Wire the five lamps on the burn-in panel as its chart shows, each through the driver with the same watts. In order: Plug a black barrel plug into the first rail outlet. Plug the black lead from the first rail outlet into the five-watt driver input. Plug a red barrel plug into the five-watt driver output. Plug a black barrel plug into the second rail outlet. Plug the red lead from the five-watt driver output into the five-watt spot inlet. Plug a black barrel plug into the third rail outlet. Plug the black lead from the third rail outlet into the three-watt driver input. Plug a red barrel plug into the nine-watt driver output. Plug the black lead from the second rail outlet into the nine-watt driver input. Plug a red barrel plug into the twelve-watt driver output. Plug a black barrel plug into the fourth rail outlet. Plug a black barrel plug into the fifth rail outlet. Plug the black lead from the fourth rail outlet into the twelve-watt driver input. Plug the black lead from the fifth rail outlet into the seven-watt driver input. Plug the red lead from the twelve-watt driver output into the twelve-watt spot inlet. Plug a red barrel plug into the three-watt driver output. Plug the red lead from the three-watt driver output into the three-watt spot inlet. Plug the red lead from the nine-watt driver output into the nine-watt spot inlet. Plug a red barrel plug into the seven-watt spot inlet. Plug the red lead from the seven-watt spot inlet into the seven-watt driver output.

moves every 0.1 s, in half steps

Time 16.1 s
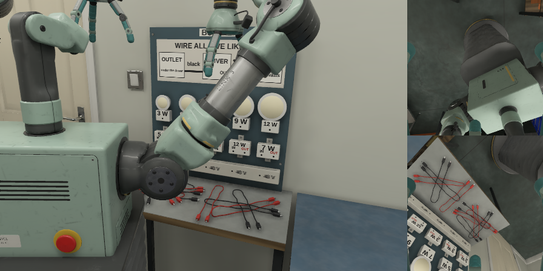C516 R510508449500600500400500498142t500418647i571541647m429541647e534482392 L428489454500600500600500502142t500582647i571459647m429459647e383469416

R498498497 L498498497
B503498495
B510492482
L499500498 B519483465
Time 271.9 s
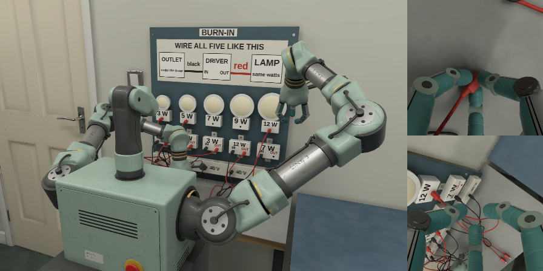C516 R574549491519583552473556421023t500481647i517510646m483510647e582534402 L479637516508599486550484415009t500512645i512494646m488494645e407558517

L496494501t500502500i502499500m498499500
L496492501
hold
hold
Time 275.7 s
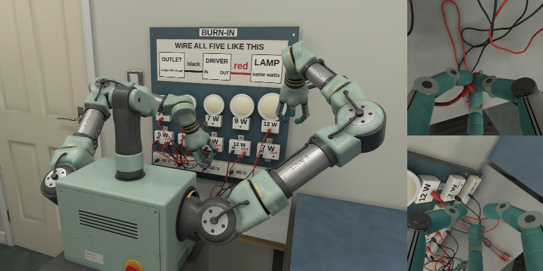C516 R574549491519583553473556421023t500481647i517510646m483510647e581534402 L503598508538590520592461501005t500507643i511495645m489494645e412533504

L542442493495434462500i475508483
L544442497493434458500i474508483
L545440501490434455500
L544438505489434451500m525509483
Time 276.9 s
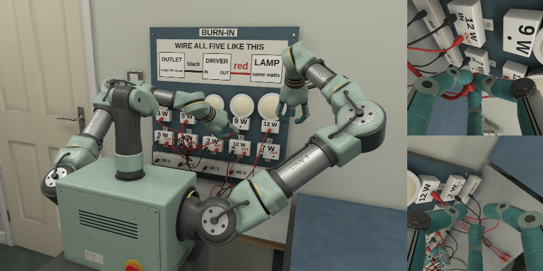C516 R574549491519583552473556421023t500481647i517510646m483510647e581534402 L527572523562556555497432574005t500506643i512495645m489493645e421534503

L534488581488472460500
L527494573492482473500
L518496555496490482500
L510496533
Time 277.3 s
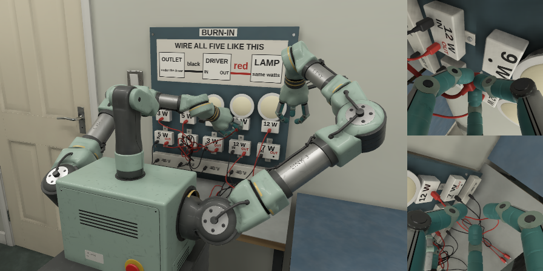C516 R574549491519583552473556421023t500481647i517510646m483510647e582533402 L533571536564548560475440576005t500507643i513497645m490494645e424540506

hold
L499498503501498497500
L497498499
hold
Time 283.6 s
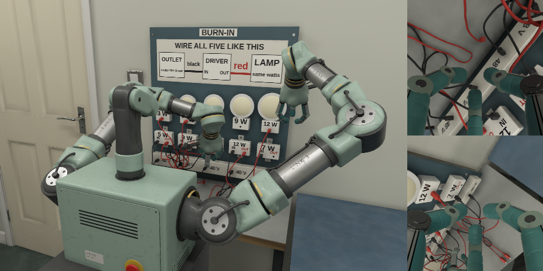C516 R574549491519583553473556421023t500481647i517510646m483510647e581533402 L505603521497585552423465553023t500520647i517490647m483490647e438538501

L477616547485466512500
L484592549492478507500
L490568542495488504500
L493540528
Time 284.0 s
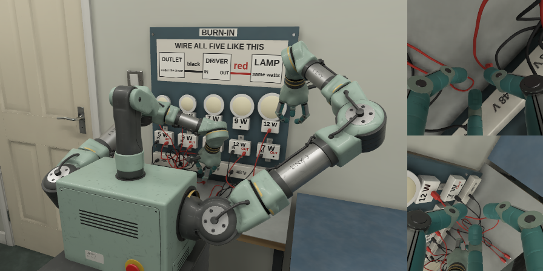C516 R574549492519583552473556421023t500481647i517510646m483510647e581533402 L502619528484588545417464543023t500520647i517490647m483490647e442549505

L497518514500498500500
hold
hold
hold
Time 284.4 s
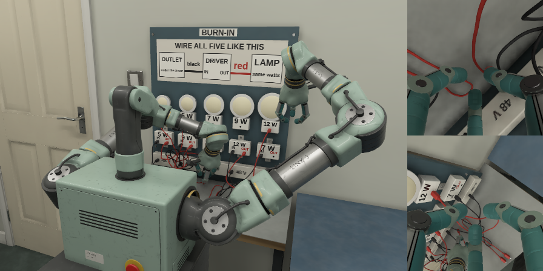C516 R574549491519583553473556421023t500481647i517510646m483510647e581533402 L502622530484588544417464542023t500520647i517490647m483490647e443551506

L494512506
L490528514
L489542521
L487546522
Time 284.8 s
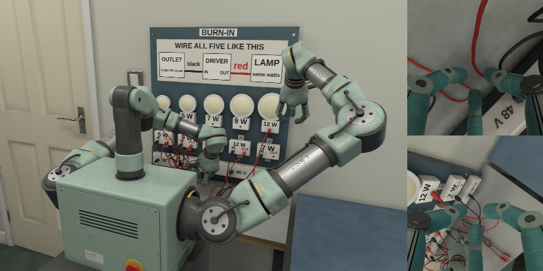C516 R574549491519583552473556421023t500481647i517510646m483510647e581533402 L501627532484588544417464542023t500520647i517490647m483490647e442554507

L490540519
L491532516
L493526511
L493518511
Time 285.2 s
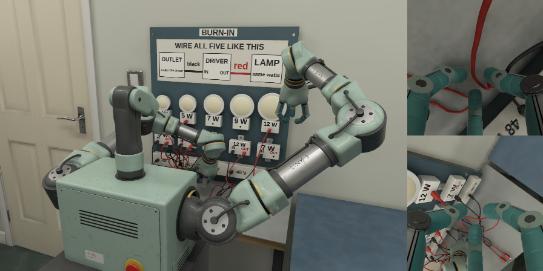C516 R574549491519583552473556421023t500481647i517510646m483510647e581533402 L500632535484588544417464542023t500520647i517490647m483490647e442558509

L494512506
hold
hold
hold
Lt500495500i495502500m504503500
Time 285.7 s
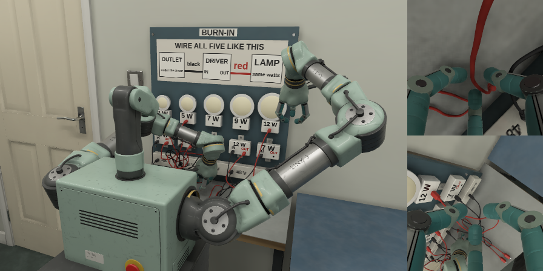C516 R574549491519583552473556421023t500481647i517510646m483510647e581533402 L499633536484588544417464542023t500520647i517490647m483490647e441559510

hold
Lt500495500i495503500m504503500
Lt500495500i495503500m505502500
Lt500495500i495503500m505502500
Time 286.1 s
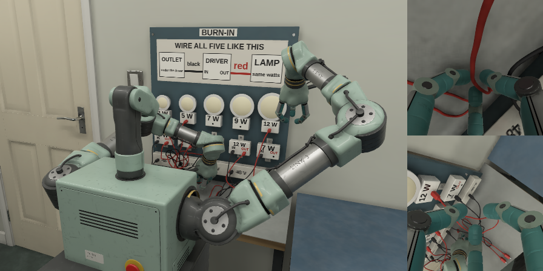C516 R574549491519583552473556421023t500481647i517510646m483510647e581533402 L499633536484588544417464542013t500515647i512493647m487493647e441559510

Lt500495500i495503500m505502500
Lt500495500i495503500m505503500
Lt500495500i495503500m505503500
Lt500495500i495503500m505503500
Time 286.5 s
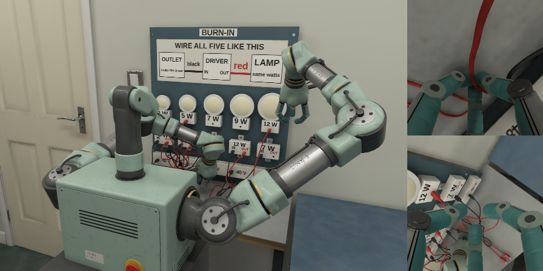C516 R574549491519583552473556421023t500481647i517510646m483510647e581533402 L499633536484588544417464542001t500508647i507496648m493496648e441559510

Lt500494499i494504499m506504499
Lt500493499i493504498m507504498
Lt500493496i490506494m509505494
Lt500483490i478513484m521512485
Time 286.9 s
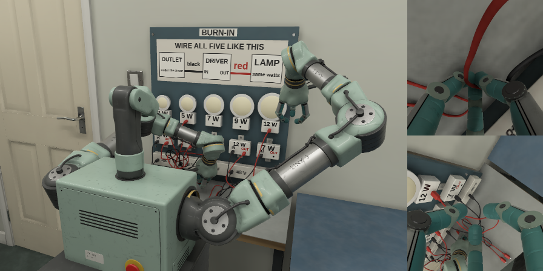C516 R574549491519583552473556421023t500481647i517510646m483510647e581533402 L499633536484588544417464542000t500506648i506496649m494496649e441559510

Lt500475484i468519474m530518475
Lt500473482i466520470m532518472
hold
L497498497i467520471
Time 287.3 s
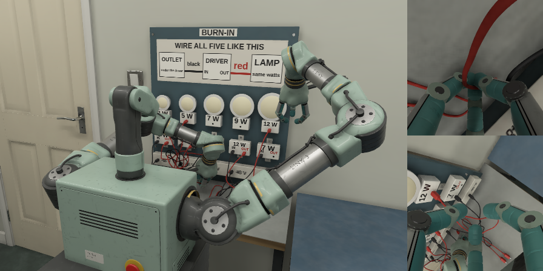C516 R574549491519583552473556421023t500481647i517510646m483510647e581533402 L499633536484588544417464542000t500505647i505496649m495497648e441559510

L493494486t500474483
L486490469
L480486452
L474484439
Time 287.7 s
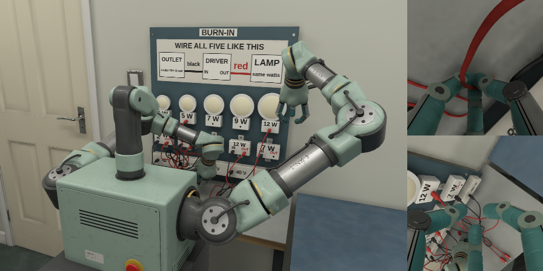C516 R574549491519583552473556421023t500481647i517510646m483510647e581533402 L498633532484588545417464542000t500505647i505496649m495496648e440558510

L469482433495510504500
L465480428493522509500
L467482433485540518500
L469486445481558524500
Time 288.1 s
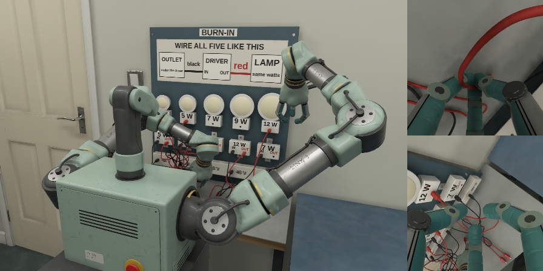C516 R574549491519583553473556421023t500481647i517510646m483510647e581533402 L493630522485589543423462551000t500505647i505496649m495496648e437553509

L474488458478570527500
L476490464477578530500
L476492470477580530500
L477492472476582528500
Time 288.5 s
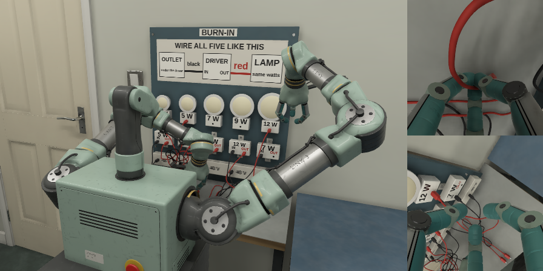C516 R574549491519583552473556421023t500481647i517510646m483510647e581533402 L490629515487592538455460580000t500505647i505496649m495496648e433550509

L478492474475582526500
L476492475477582525500
L477492477478582523500
L475494477478584523500
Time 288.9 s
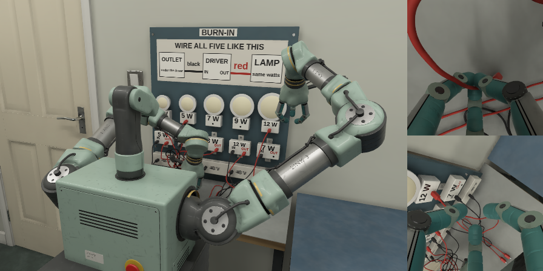C516 R574549491519583552473556421023t500481647i517510646m483510647e581533402 L487628512489594532495467594000t500505647i505496649m495496648e429547509

L475496479480584522500
L474496480480584520500
L472496481481584518500
L470498481481586518500
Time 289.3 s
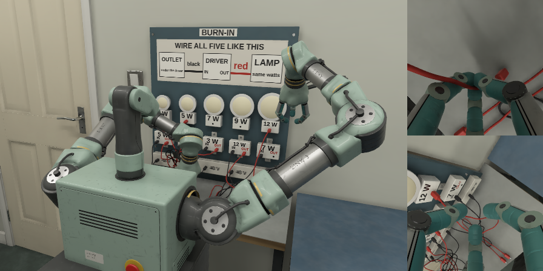C516 R574549491519583552473556421023t500481647i517510646m483510647e581533402 L483628508492596526546481587000t500505647i505496649m495496648e424546510

L467502480482586515500
L465508479484586514500
L464520477485576512500
L465534479488562509500
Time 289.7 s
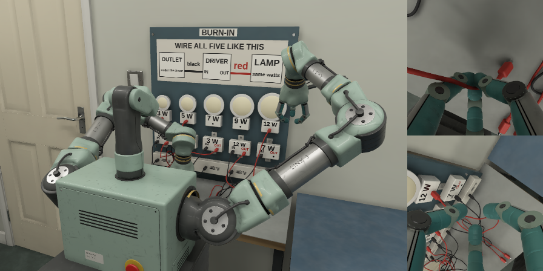C516 R574549491519583552473556421023t500481647i517510646m483510647e582533402 L479629505494598520578492562000t500505647i505496649m495496648e418545511

L470544481491542505500
L476548487
L484538491
hold
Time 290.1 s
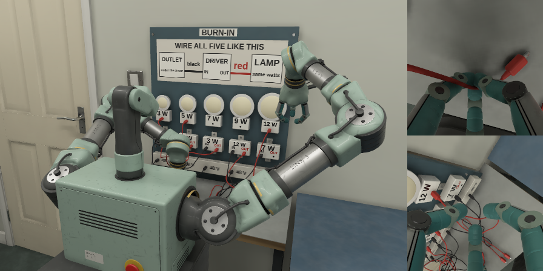C516 R574549491519583552473556421023t500481647i517510646m483510647e582534402 L474637503495598517591497542000t500505647i505496649m495496648e416550513

hold
hold
hold
Lt500476484i469519473m530518474
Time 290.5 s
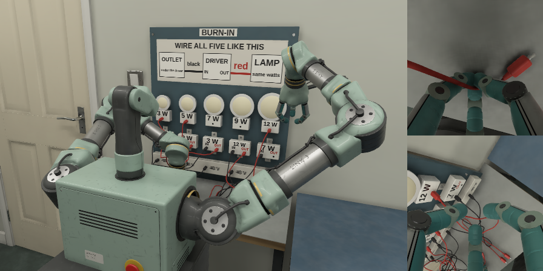C516 R574549491519583552473556421023t500481647i517510646m483510647e582534402 L474638502495598517591497542000t500505647i505496649m495496648e416550513

Lt500490491i483511485m516510486
Lt500509497i505498495m495498496
Lt500518500i516492498m485491499
Lt500519501i515491500m484490501
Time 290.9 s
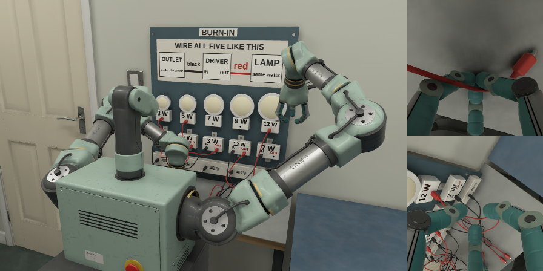C516 R574549491519583552473556421023t500481647i517510646m483510647e582534402 L474638502495598517591497542007t500513645i509495645m490495645e416550513

Lt500511502m488493502
Lt500503500m495497501
Lm499499500
hold
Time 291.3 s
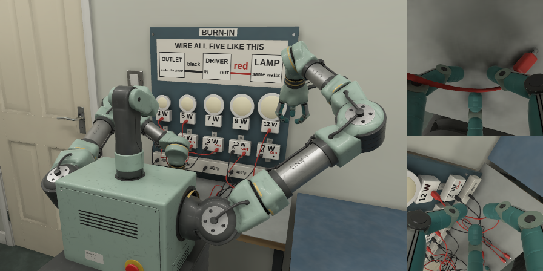C516 R574549491519583552473556421023t500481647i517510646m483510647e582534402 L474638502495598517591497542032t500524647i521488647m479488647e416550513

hold
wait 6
L497496499
L492488496
L487478494
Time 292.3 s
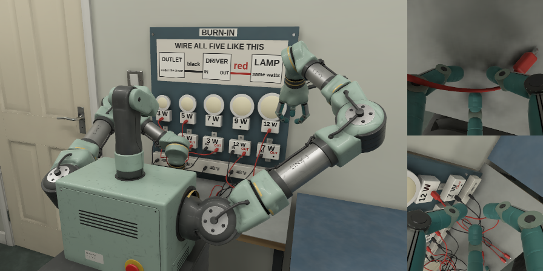C516 R574549491519583552473556421023t500481647i517510646m483510647e582534402 L474638502495598517591497542032t500524646i521488647m479488647e416550513

L487466494
L487452494e484466485
L490440495
L492430495
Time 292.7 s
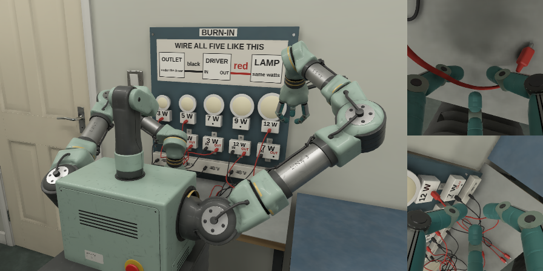C516 R574549491519583552473556421023t500481647i517510646m483510647e582534402 L472631502495598517591497542032t500524646i521488647m479488647e413545511

L492426496
L494428496
L495436498
L495450498
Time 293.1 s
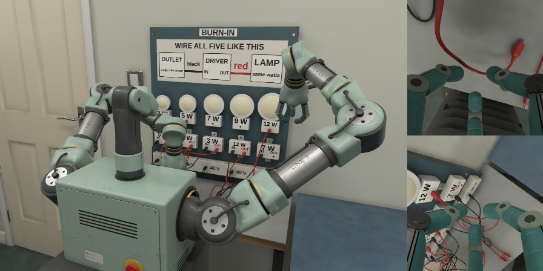C516 R574549491519583553473556421023t500481647i517510646m483510647e582534402 L471619501495598517591497542032t500524646i521488647m479488647e410539508

L497468499
hold
L497492499
hold
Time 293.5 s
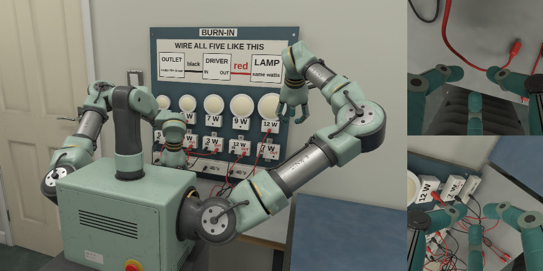C516 R574549491519583552473556421023t500481647i517510646m483510647e581534402 L471617501495598517591497542032t500524646i521488647m479488647e409537507

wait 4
L497500499
hold
hold
hold
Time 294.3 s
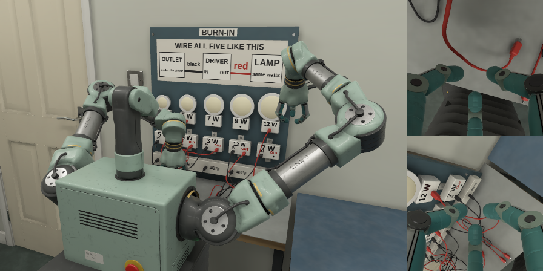C516 R574549491519583552473556421023t500481647i517510646m483510647e581534402 L471617501495598517591497542032t500524646i521488647m479488647e409537507

L517506500502498499500t500498500i498501500m502501500
L537512503503494497500i496502499m503502499
L546518503506480487500t500490496i487507494m513507494
L541518502508466476500t500498499i497502499m503502499
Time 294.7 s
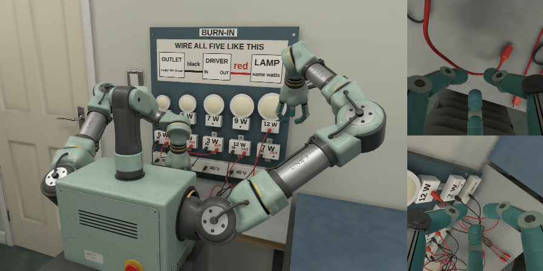C516 R574549491519583552473556421023t500481647i517510646m483510647e581534402 L476619502497598519588494547017t500518644i513492644m486492644e413538507

L530518500509454467500t500491497i489506495m511506495
L522516501509448461500t500502502i505498503m496498503
L518516502508446459500t500497499i496503498m504502498
L520520501506446459500t500505503i507496504m494496504
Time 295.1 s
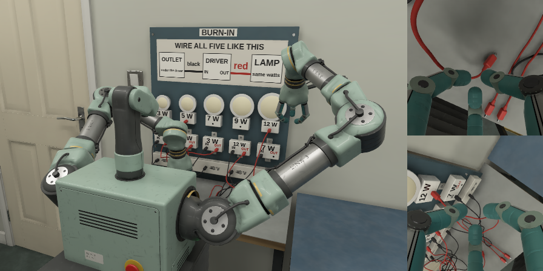C516 R573549491519583552473556421023t500481647i517510646m483510647e581534402 L480621502509597524572477566014t500517645i513493644m488493644e412542510

L526526501503458467500t500503502
L530530500501472478500m495497503
L523524500
L513514500501494496500
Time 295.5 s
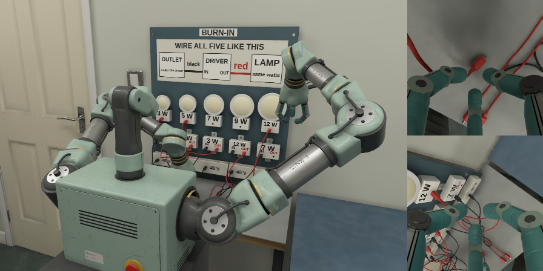C516 R574549491519583552473556421023t500481647i517510646m483510647e582534402 L486626503518594528554467578023t500519647i517490647m484490647e413547512

hold
hold
hold
hold
L501508504
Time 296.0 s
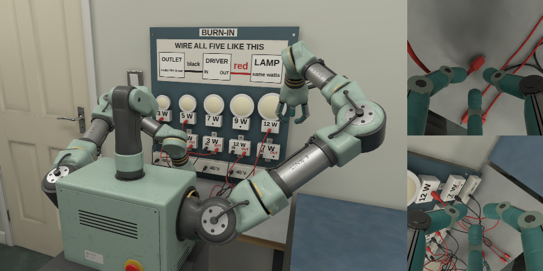C516 R574549491519583553473556421023t500481647i517510646m483510647e581534402 L486627503518594528553467578023t500519647i517490647m483490647e414548513

L503520509
L507530512
L507534514499500498500
L507534514
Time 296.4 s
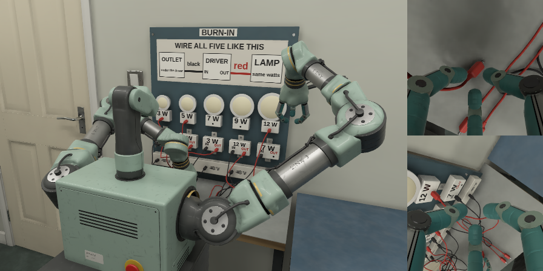C516 R574549491519583552473556421023t500481647i517510646m483510647e581534402 L487631505519594528553467578023t500519647i517490647m483490647e415551514

L507534514
L507528512
L505524509e510514505
hold
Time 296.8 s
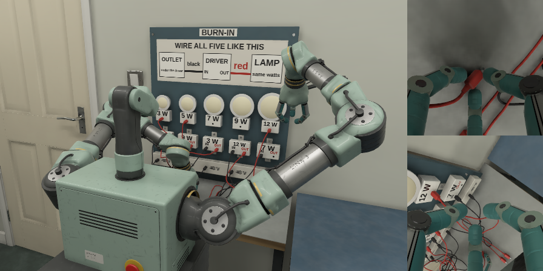C516 R574549491519583552473556421023t500481647i517510646m483510647e581534402 L488636507519594527553467578023t500519647i517490647m483490647e417555515

L501506502
hold
Lt500495500i496502500m504503500
L497500499i495503500
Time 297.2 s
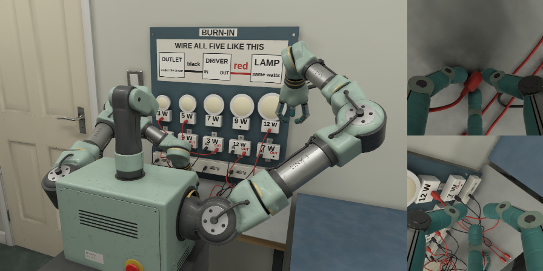C516 R574549491519583553473556421023t500481647i517510646m483510647e582533402 L489637507519594527553467578019t500517647i516491647m485491647e417555515

L497502499t500494500i495503500m505503500
Lt500497499i496502498m504502498
L497502499t500492496i489506494m511506494
Lt500489493i484509490m515509490
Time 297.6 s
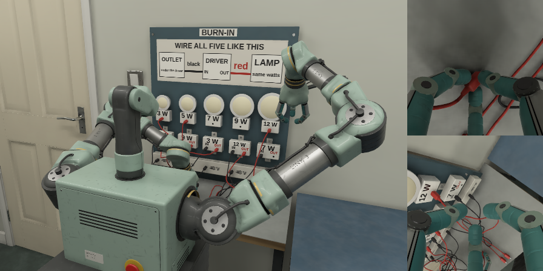C516 R574549491519583552473556421023t500481647i517510646m483510647e582533402 L489637507519594528553467578011t500512646i513494646m488494646e417555515

Lt500488493i483509489m517509489
L497500499t500486492i479511486m521510486
Lt500485492i477511485m523511485
Lt500485491i477511484
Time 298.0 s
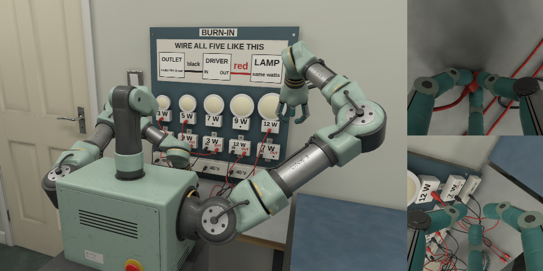C516 R574549491519583552473556421023t500481647i517510646m483510647e582533402 L489638507519594528553466578008t500511645i512495645m489495645e417555515

hold
hold
L501488497500500500500
L505476496
L511462496t500486492i477511484m524510484
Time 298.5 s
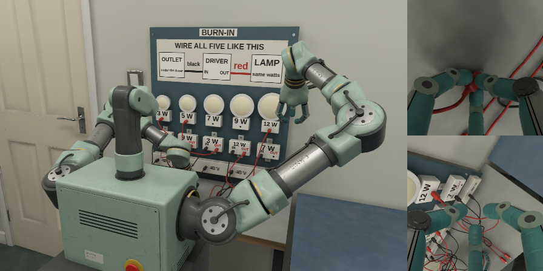C516 R574549491519583552473556421023t500481647i517510646m483510647e582534402 L489637507519594528553466578006t500507643i512495645m489495645e417555515

L515454495501498497500t500490495i476511484
L523442494503498497500
L531432491506496494500
L543420491508494493500i475510483m525510483
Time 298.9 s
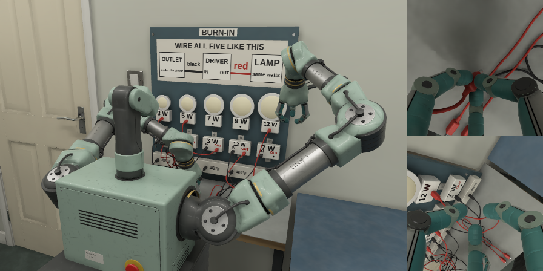C516 R574549491519583552473556421023t500481647i517510646m483510647e582533402 L493629506520594529552465578006t500507643i512495645m489495645e419550513

L552414490509492490500
L559410491511492490500
L563410492512490487500
L565410491514490486500t500491495m526509483
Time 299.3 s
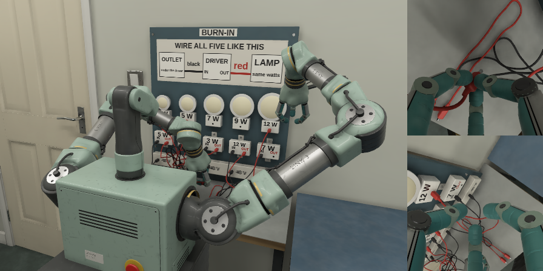C516 R574549491519583552473556421023t500481647i517510646m483510647e582533402 L502615505523591535546458578006t500507643i511494645m489495645e424542508

L567412491513490484500
L567414491515488484500
L569416492515488484500
L569416492515488484500i474510482m527509482
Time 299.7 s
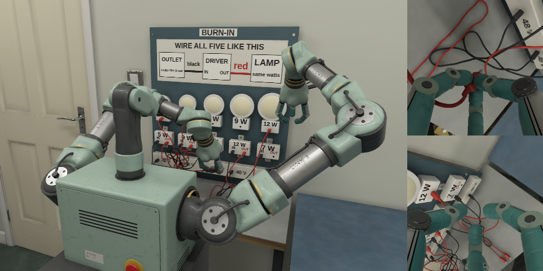C516 R574549491519583552473556421023t500481647i517510646m483510647e582533402 L513602504528585544537448577006t500507643i512494645m489495645e432536502

L569416492515488482500
L569416492516488479500
L568416494516488479500t500492496
L566414499516488479500
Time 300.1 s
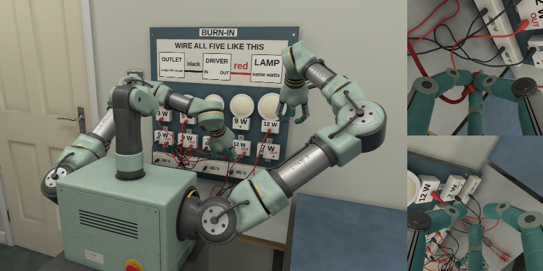C516 R574549491519583552473556421023t500481647i517510646m483510647e581533402 L524589504533578552527439575006t500507643i512494645m489494645e439530494

L562412505515490482500t500488493i477512484m523512484
L546412522515490482500
L527418539515490482500
L499438562515492482500
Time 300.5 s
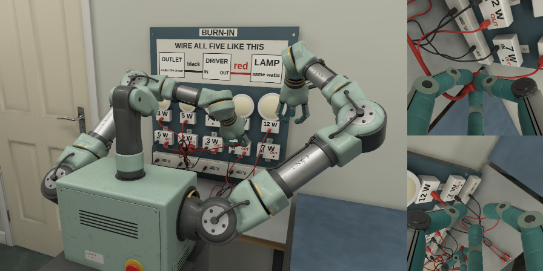C516 R574549491519583553473556421023t500481647i517510646m483510647e581533402 L533575506537571560516431571005t500507643i512495645m489495645e443527488

L478462580513492483500
L473482595511492483500
L481492600509494484500
L498496599508494486500
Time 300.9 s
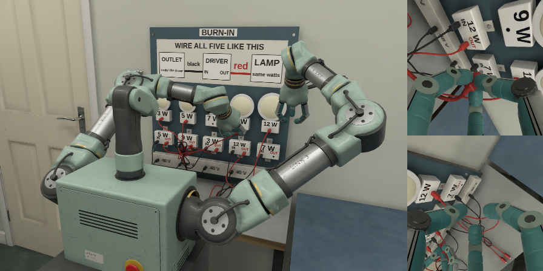C516 R573549492519583552473556421023t500481647i517510646m483510647e581533402 L531571520541563566507426567005t500507643i512496645m489495645e437528493

L509498590507496491500
L515498576506496494500e513528519
L516498562e516526513
L511498541e514518508
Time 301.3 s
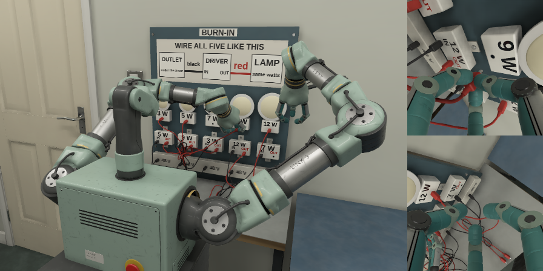C516 R574549491519583552473556421023t500481647i517510646m483510647e582533402 L533571534542559569502424565005t500507643i512496645m489495645e438532497

hold
hold
hold
hold
hold
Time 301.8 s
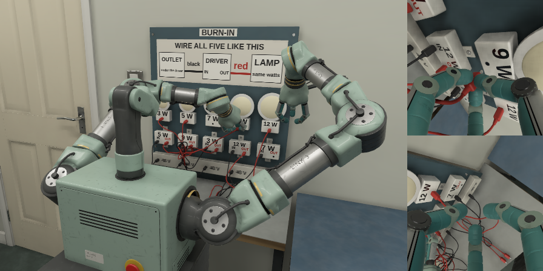C516 R574549491519583553473556421023t500481647i517510646m483510647e581533402 L534571537542559569502423564005t500507643i512496645m489495645e439533497

hold
L501496504504494499500
L504496511506488498500
L505496515
L506496517
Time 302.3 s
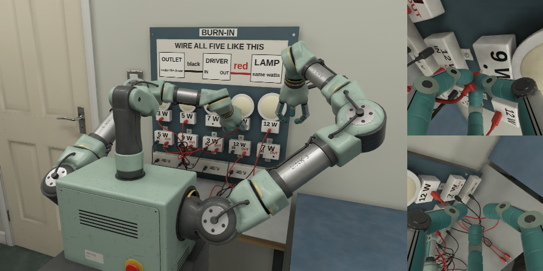C516 R573549491519583552473556421023t500481647i517510646m483510647e581533402 L535571538540558571499422563005t500507643i512496645m489495645e441534496

L504496518
L504498516
hold
hold
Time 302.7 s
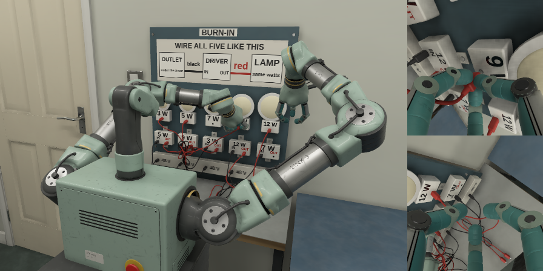C516 R573549491519583553473556421023t500481647i517510646m483510647e581533402 L536570540539557573498422563005t500507643i512495645m489494645e442535496

L499498504
hold
hold
hold
L500498506t500487492i473513481m525515481
